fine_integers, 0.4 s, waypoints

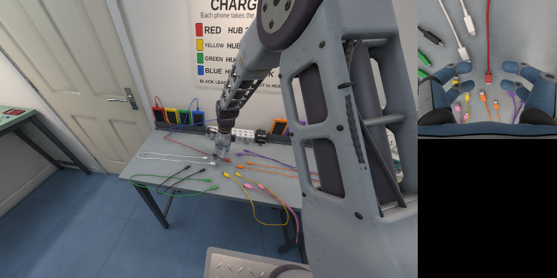R 751 208 886, -5 2 -100, 97 -23 -5, 46, tips 18 -31 131, 18 31 131, -18 31 130, -18 -31 130. Base. Head 9 42. Camera 282 203 1415, 73 11 -67, 15 -99 0
75052,20843,88598,-24315,-19217,437,4638,1845,-3107,13061,1842,3131,13071,-1842,3085,13037,-1842,-3149,13043,0,0,0,1510,7399

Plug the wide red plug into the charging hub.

75226,21189,86180,-24315,-19216,437,3186,1845,-2357,13061,1842,2175,13067,-1842,2162,13032,-1842,-2229,13040,-1,0,-4,1499,7400
